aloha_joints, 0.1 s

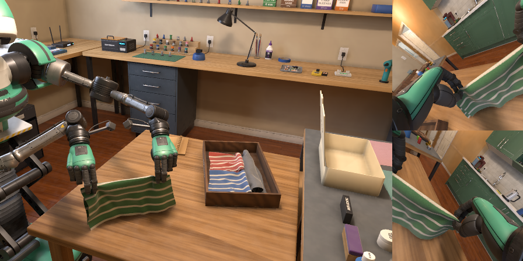R joints 51 6 -50 93 -19 -113 77, 567 -68 872, 18 -17 -97, 70 -66 25, 0, tips 16 42 122, 23 56 125, 5 55 124, -10 43 56, -22 41 51. L joints 79 21 -63 48 93 -47 -39, 723 73 875, 16 -20 -97, -63 74 -25, 0, tips 15 -40 123, 23 -55 125, 6 -55 124, -10 -43 56, -22 -42 51. Torso joints 214. Base. Camera 1146 -629 1425, -36 83 -42, 91 42 4
[1.380, 0.363, -1.104, 0.843, 1.622, -0.819, -0.673, 0.00, 0.015, -0.040, 0.123, 0.023, -0.055, 0.125, 0.006, -0.055, 0.124, -0.010, -0.043, 0.056, -0.022, -0.042, 0.051, 0.888, 0.099, -0.877, 1.621, -0.326, -1.964, 1.340, 0.00, 0.016, 0.042, 0.122, 0.023, 0.056, 0.125, 0.005, 0.055, 0.124, -0.010, 0.043, 0.056, -0.022, 0.041, 0.051, 0.214, 0.000, 0.000, 0.000]

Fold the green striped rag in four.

[1.336, 0.457, -1.132, 0.964, 1.658, -0.764, -0.664, 0.00, 0.016, -0.051, 0.119, 0.022, -0.050, 0.123, 0.006, -0.049, 0.121, -0.010, -0.042, 0.056, -0.022, -0.042, 0.051, 0.864, 0.080, -0.922, 1.622, -0.365, -1.978, 1.374, 0.00, 0.016, 0.052, 0.118, 0.022, 0.050, 0.123, 0.005, 0.050, 0.122, -0.011, 0.043, 0.056, -0.021, 0.041, 0.051, 0.214, 0.000, 0.000, 0.000]
